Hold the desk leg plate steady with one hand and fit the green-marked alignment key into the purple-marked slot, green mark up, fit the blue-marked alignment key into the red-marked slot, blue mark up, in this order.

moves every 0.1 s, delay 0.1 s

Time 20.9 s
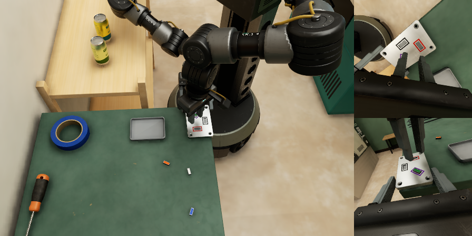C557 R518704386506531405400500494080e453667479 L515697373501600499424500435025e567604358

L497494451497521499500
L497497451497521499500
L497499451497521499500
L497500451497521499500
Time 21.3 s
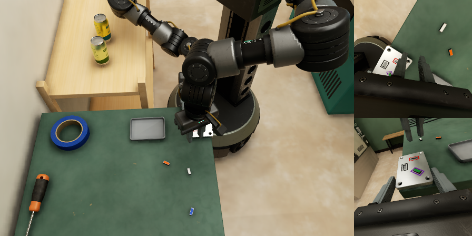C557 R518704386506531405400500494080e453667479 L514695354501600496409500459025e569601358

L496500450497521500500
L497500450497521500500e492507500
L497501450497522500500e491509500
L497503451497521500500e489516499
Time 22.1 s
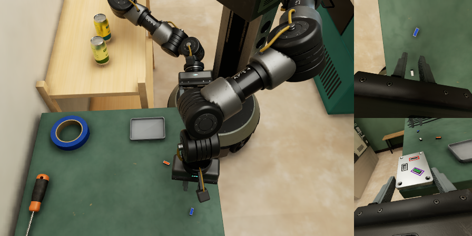C557 R518704386506531405400500494080e453667479 L511697316498599489401499515025e560609359

L497511468498515500500e473525506
L498509479498510500500e479520506
L498505489e487511504
Le495504501
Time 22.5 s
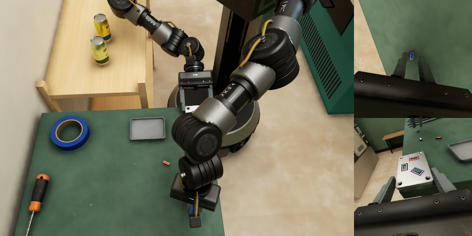C557 R518704386506531405400500494080e453667479 L510701304496599488406500533025e550618361

hold
hold
hold
L501505502500500500490
L502509503500499500500
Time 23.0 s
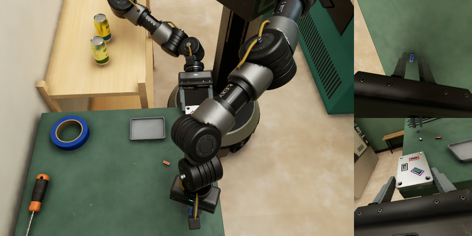C557 R518704386506531405400500494080e453667479 L510701303496599487406500533025e549619362

L502512503
L501509501
L501506501
hold
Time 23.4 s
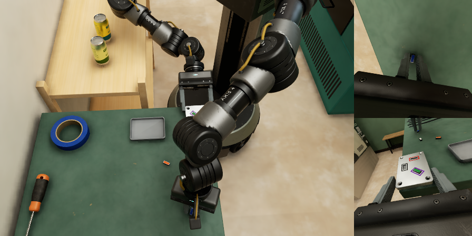C557 R518704386506531405400500494080e453667479 L510705304496599487405500533015e551621361

hold
L500500500500500500484
hold
hold
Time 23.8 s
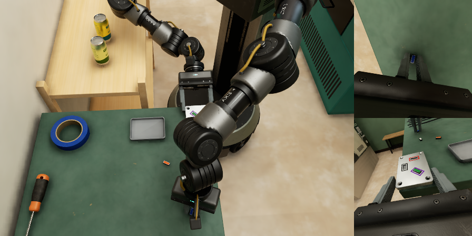C557 R518704386506531405400500494080e453667479 L510706304496599487405500532015e551621361

hold
hold
L500499500
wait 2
L500500500
hold
L500496502500501500500
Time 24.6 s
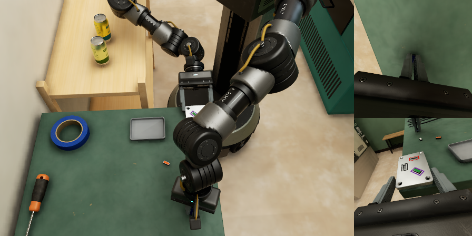C557 R518704386506531405400500494080e453667479 L510705304496599487405500533006e551621361

L501489506500503500500
L501484514500508500500
L502482525500514501500
L503483534500518501500
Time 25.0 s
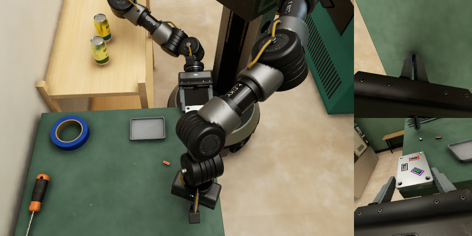C557 R518704386506531405400500494080e453667479 L511702308495599487408500539006e555618360

L504484538501520500500
L503488541501521500500
L503492542501522500500
L503496542501522500500
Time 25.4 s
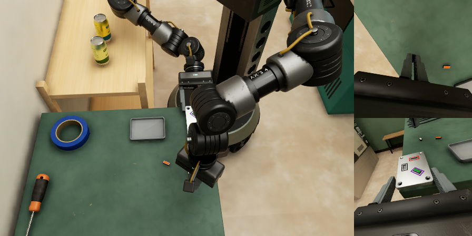C557 R518704386506531405400500494080e453667479 L512696322491599489422500562006e569609357

L503498542501522500500
L503500543501521500500
L503500543501521500500
L504501543500521500500
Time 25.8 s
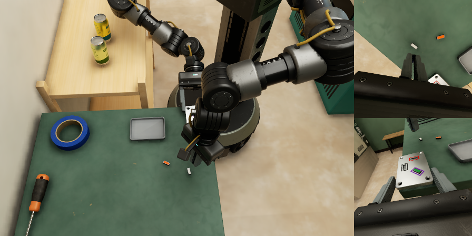C557 R518704386506531405400500494080e453667479 L514695339488599492443500582006e578607356

L504501543500522500500
L503503543501522500500
L503505543501522500500
L503508540501520499500
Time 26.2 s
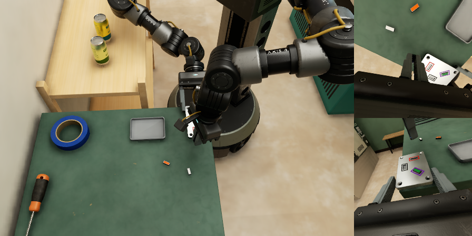C557 R518704386506531405400500494080e453667479 L515696355486599496470500595006e582606355

L504509537500519499500e496500500
L502510528500514500500e495501500
L501512517501509500500
L501511507501503500500
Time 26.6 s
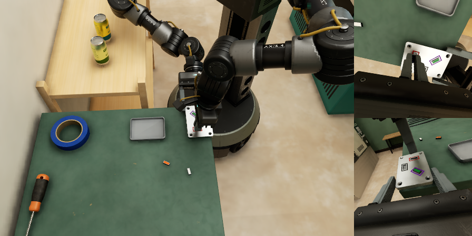C557 R518704386506531405400500494080e453667479 L516700368486599499492500600006e581607355

L501507502
L500502500
hold
hold
L500501500
